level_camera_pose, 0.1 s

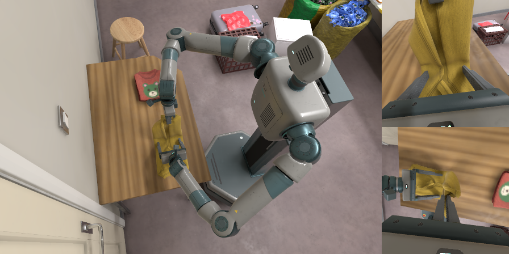R -20 1205 596, 3 99 -11, -23 12 97, 6. L -13 1366 536, -19 62 76, 97 0 24, 109. Base. Camera 1387, 7 90 42, 100 -8 0
R495801399503599489477512597006 L497842384481562576597500524109 B500500500

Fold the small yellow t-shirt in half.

R496800392501600494477506597006
